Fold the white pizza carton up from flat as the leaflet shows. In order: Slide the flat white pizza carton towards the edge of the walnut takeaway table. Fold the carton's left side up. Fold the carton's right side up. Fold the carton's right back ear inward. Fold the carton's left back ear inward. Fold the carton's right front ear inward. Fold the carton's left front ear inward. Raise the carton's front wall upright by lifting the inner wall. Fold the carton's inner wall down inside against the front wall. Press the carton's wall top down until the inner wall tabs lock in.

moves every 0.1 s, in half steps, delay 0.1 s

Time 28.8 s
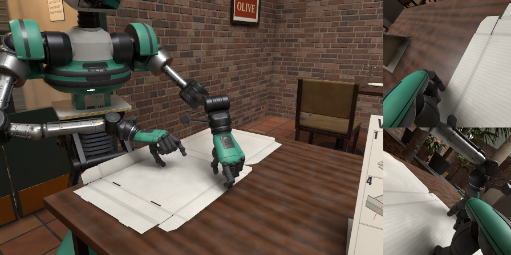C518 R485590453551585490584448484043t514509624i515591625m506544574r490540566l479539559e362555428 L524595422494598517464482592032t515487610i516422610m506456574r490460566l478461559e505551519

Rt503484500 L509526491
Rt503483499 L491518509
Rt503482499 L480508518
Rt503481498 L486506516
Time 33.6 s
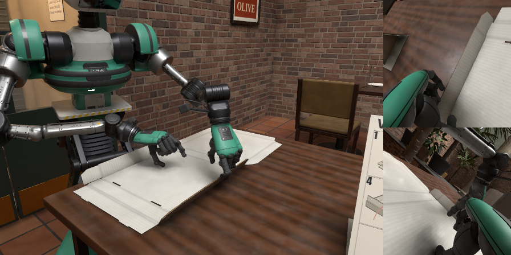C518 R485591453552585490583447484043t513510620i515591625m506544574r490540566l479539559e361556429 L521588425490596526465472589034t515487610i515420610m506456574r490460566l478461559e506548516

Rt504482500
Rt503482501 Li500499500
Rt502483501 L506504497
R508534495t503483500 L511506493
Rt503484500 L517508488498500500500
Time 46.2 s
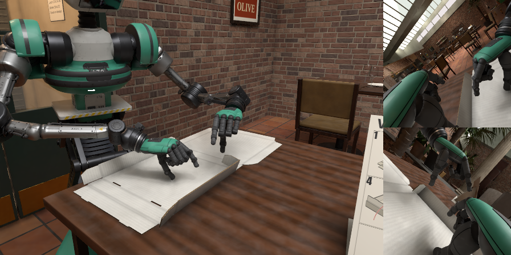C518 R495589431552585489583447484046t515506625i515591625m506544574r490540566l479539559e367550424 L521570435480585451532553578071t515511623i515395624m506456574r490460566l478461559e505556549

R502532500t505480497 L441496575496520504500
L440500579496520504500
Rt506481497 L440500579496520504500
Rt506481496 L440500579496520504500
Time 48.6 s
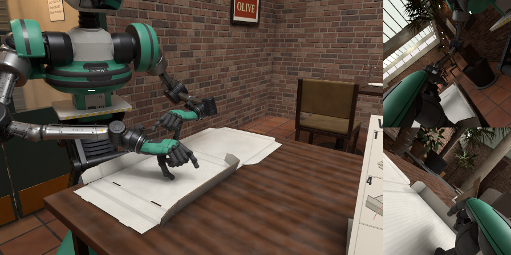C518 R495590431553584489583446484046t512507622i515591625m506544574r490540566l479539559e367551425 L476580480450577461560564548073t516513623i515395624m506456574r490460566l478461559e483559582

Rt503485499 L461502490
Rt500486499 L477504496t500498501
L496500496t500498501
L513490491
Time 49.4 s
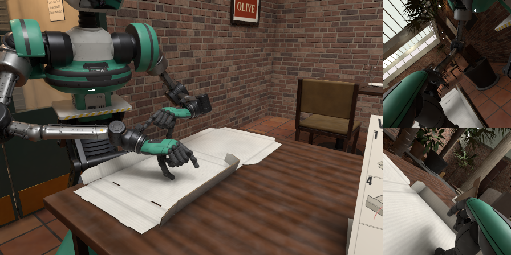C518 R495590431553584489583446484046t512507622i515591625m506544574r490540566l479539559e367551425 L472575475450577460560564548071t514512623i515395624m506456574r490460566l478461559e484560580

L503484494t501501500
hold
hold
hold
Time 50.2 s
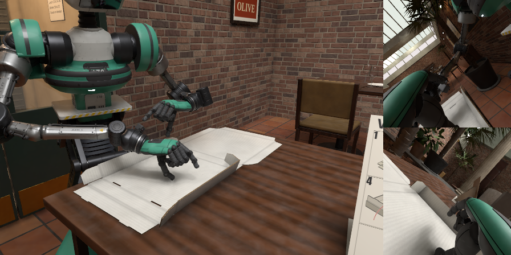C518 R495590431553584489583446484046t512507622i515591625m506544574r490540566l479539559e367551425 L472569474450577460560564548072t515512623i515395624m506456574r490460566l478461559e486560579

hold
hold
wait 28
R502506498t505485499 L515498488502494500500t500498501i500506502
R502484496t501481498i500506500 L530494481502490498500t500493502i500511502
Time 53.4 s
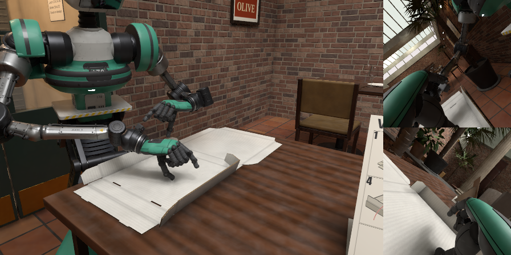C518 R495590431552584489583446483045t512507622i515591625m506544574r490540566l479539559e367551425 L472569473450577460560564548072t515512623i515395624m506456574r490460566l478461559e487560578

R502454496500508498500t504474497i500508500 L543494473504486498500t500489501i500509501
R497428492500516498500t500478496i500511499e499486488 L549498469504484498500t500487501i500505500
R494412483500522498500t497496501i500509498e502478484 L548498463504482498500i500504500
R492414463500524498500t500505503e502474482 L544500455504482496500t500502500
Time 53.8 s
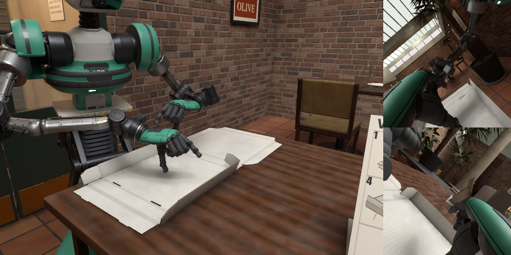C518 R495580429552584485581446477078t515480619i515602625m506544574r490540566l479539559e367549423 L482569467455578457555562556053t515499626i515406625m506456574r490460566l478461559e489560576

R487434437502526500500 L533502446504480496500t500495501i501514501m500500498r500499498l501500499
R483460415502524502500t502504502 L522502439504480498500t500501499i500501500m500500501r500499500l501500500
R482480401500524502500 L509500435504480498500t500500498m500500501r500500501
R483492397500524500500 L499502434504482496500t500503499i500498499m500500501r500500501l500500501
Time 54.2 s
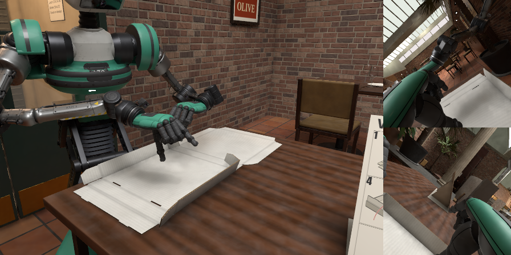C518 R492568415548584477576446463071t515487623i515602625m506544574r490540566l479539559e366544420 L489569455463581454548559565047t515497626i515413626m506456574r490459565l479461559e493561569

R489500399500524500500e501490494 L491508435502482496500t500493501i501513500m500500498r500500498l500500499
R497500398500524500500e512488495 L489512437502480496500t500499500i500499500m500500499r499500500l499500500
R509498398500526500500e530490497 L492522447502480496500t500497500i500501500l500500499
R520500401500526500500e546492501 L494534460502482498500t500491500i500506500m500500498r500500498l500499498
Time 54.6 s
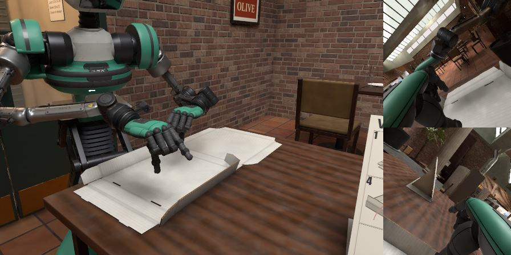C518 R490567393543585469569447450071t515487623i515602625m506544574r490540566l479539559e366542418 L488571442471583452541556572045t515496625i515415626m506456573r490460565l478461559e495562561

R533500408498524500500 L496542478502486498500t501484500i501516499m500500497l501499497
R542502419498522500500 L499540490502488498500t500504499i500493500m500500501r500500501l500500501
R541504435500516500500 L500534498t499509499m500500503r500500502l500500502
R533510452500508500500 L498530500t499511499
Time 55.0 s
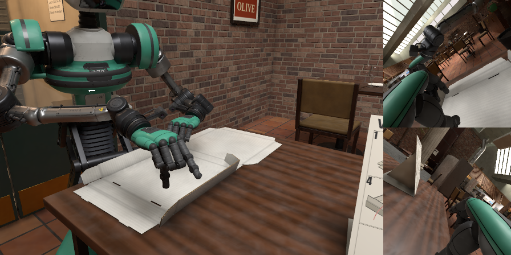C518 R497568374538585463560447440071t515487623i515602625m506544574r490540566l479539559e378540419 L488579438477584451535554576037t515490625i516418626m506456572r490460565l479461558e493565559

R521518472 L498524500r500500501l500500501
R509526489 L498520500
R502520500 L500512500
R500508502
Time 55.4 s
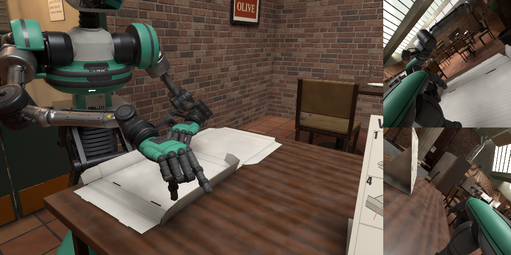C518 R500572369537585462558447438071t515487623i515602625m506544574r490540566l479539559e385539421 L487584438477584451535554576049t515497625i515410626m506456574r490460566l478461559e491566559

hold
Ll501500500
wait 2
L498498502
L496496504
hold
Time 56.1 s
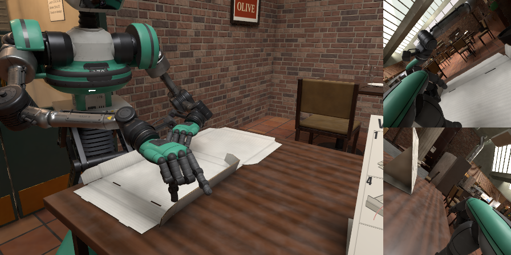C518 R500572369537585462558447439071t515487623i515602625m506544574r490540566l479539559e385540422 L487584438477584451535554576049t514497624i515410626m506456574r490460566l479461559e491566559

hold
hold
R500516500 L500522500
R500530500 L500540500
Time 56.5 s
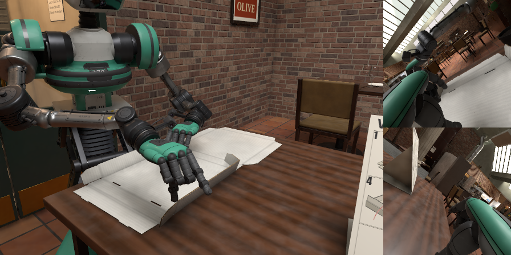C518 R501572369537585462558447439071t515487623i515602625m506544574r490540566l479539559e385540422 L487584438477584450535554576049t515497624i515410626m506456574r490460566l479461559e491566560

R500542500e507510509 L500544500
R496542502500502500500e503510508 L500532500
R478534516 L498532500
R461524530 L498534496t500504500
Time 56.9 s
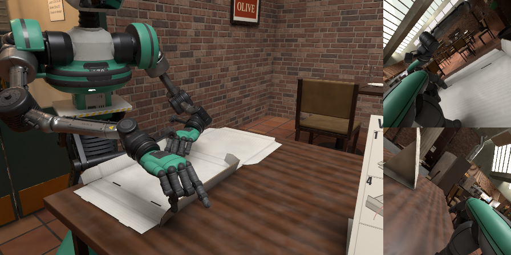C518 R500580370537585462558447438071t515487623i515602625m506544574r490540566l479539559e386542424 L488589439478584450535554577044t515492624i515410626m506456574r490460566l479461559e489567560

R458512543 L495532494t500508500
R469508552 Lt500510500
R492504555 L493530493t499512500
R514500555 Lt499513500
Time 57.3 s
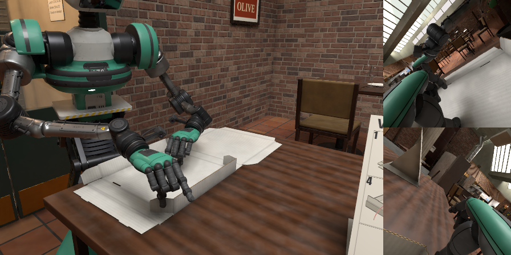C518 R492582380537585461558447438069t515489624i515602625m506544574r490540566l479539559e377547424 L488590439479585452535553577042t516490624i515410626m506456574r490460566l479461559e490566560

R533498547t501497499e525502509 Lt499515500
R544498532 Lt499516499
R546500515 Lt499517499
R541506506t502499500 Lt499518498
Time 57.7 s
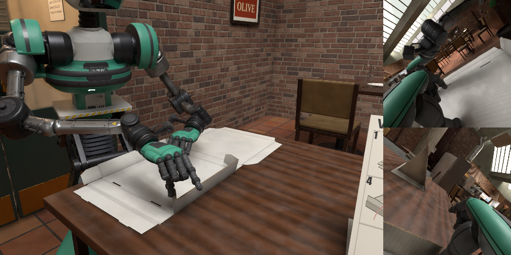C518 R498581389537585461558447438071t514487622i515602625m506544574r490540566l479539559e380548426 L488590439479585452535553577043t515491624i515410626m506456574r490460566l479461559e490566560

R528504499t502500500 Lt499519498
R512500497 Lt499520498
R492490503t501502501 Lt500521498
R481476510
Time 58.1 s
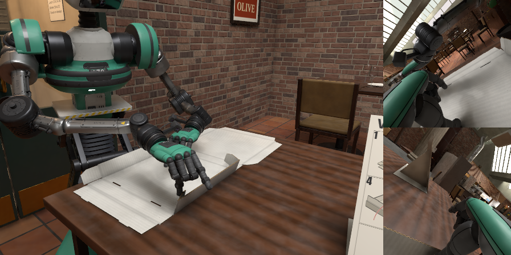C518 R502581389537585462558447438073t516485622i515602625m506544574r490540566l479539559e386548428 L488590439479585452535553577044t516492624i515410626m506456574r490460566l479461559e490566560

R483456514 Lt499521497
R492442515500496502500
R476452523500486502500e461482472
R453474533500472504500t499500500 Lt501521497
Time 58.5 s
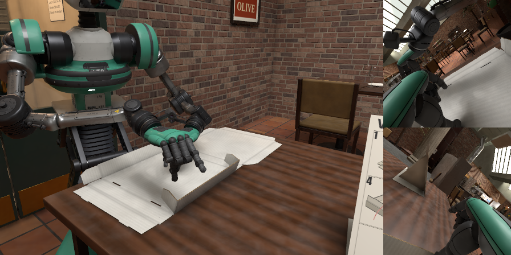C518 R499571393537585462559447440071t516487623i515602625m506544574r490540566l479539559e381547425 L488590438479585452535553577045t515493624i515410626m506456574r490460566l479461559e490566559

R434494539503464506500 Lt500521497
R428498544503462506500
R424504546503462506500 Lt500520496
R425506548503462506500e400462482 Lt501520496
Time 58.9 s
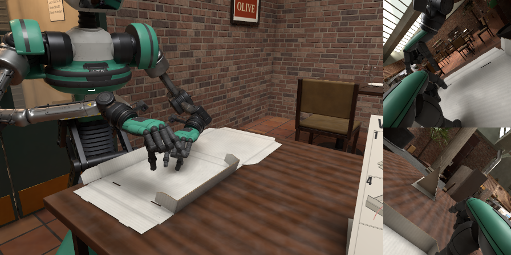C518 R485568403543586472574449456071t515487623i515602625m506544574r490540566l479539559e364544420 L488590438479585452535553577045t515493624i515410626m506456574r490460566l479461559e490566559

R423506548503462506500e402452486 Lt501519496
R422504546503462506500e407446492 Lt499518497
R421506549505462506500e411444499 Lt499515498
R421506549505462506500e416438503 Lt503514499
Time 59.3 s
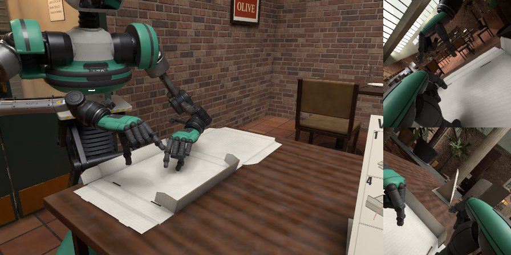C518 R469569414545588484585452477071t515487623i515602625m506544574r490540566l479539559e344536417 L488590438478585452535553577045t515494622i515410626m506456574r490460566l479461559e490567559

R419508549503462506500e422432506 Lt503515499
R420510547503462506500e430424507
R428510542502466504500 Lt504515499
R438510537502470504500 Lt502515499
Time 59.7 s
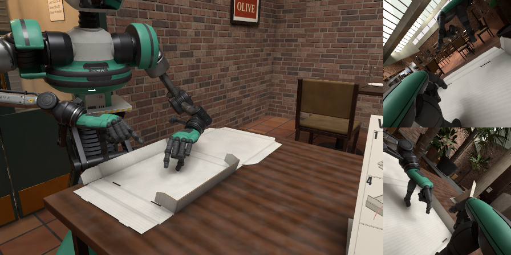C518 R452570425545589497589455499071t515487623i515602625m506544574r490540566l479539559e328523419 L488590438479585451535553577045t516493621i515410626m506456574r490460566l479461559e489567559

R443512534502474504500
R452514525502480504500
R462516520502484504500 Lt501514500
R466520518502484504500
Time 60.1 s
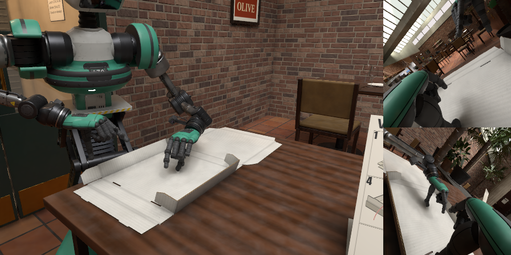C518 R440572433543590505589457514071t515487623i515602625m506544574r490540566l479539559e321510421 L488590438478585451535553577045t516493621i515410626m506456574r490460566l479461559e489567559

R466522520502484504500
R475538515
R492554503
R518550482
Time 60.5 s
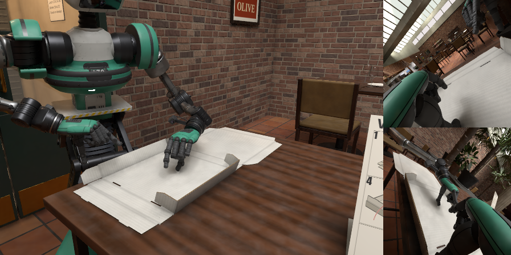C518 R434578437541591510588458521071t515487623i515602625m506544574r490540566l479539559e316512424 L488590438479585451535553577045t515493621i515410626m506456574r490460566l479461559e489567559

R543530465
R559512464
R566504477e563504465
R564498499t499502501e566484463
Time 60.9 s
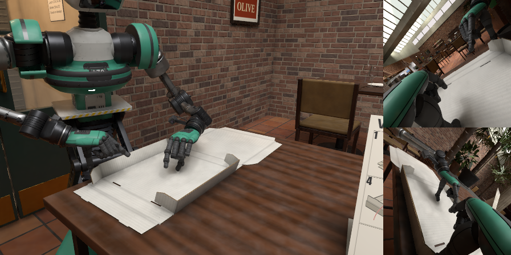C518 R443584431541591510588458521072t516486623i515602625m506544574r490540566l479539559e324517419 L488590438479585451535553577045t515493621i515410626m506456574r490460566l479461559e489567559

R558494520500500498500e572462462
R544494536e575442466
R528496541e574430474
R510502541498500500500t501502501
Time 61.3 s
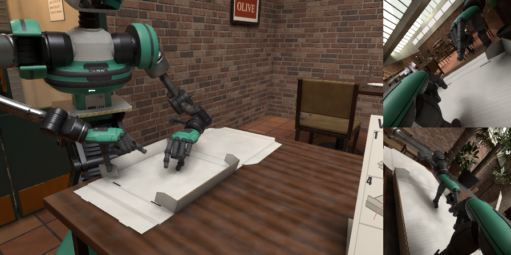C518 R453583437542590510588457521071t514487623i515602625m506544574r490540566l479539559e339510412 L488590438479585452535553577045t516493621i515410626m506456574r490460566l479461559e489567559

R500504538
R496504523
R501500508
R511490491t502501500
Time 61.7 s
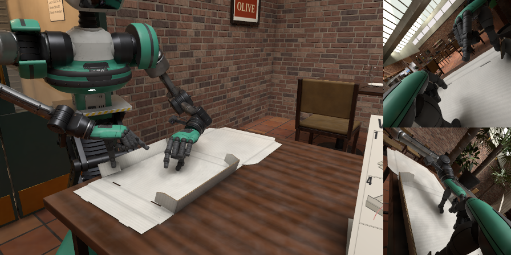C518 R453583443542590509588457521070t514488623i515603625m506544574r490540566l479539559e348501410 L488590438478585451535553577045t516493621i515410626m506456574r490460566l479461559e489566559

R520478482
R522456484 L494516497
R519438494t500499500 L494500497
R514432499 L496472498
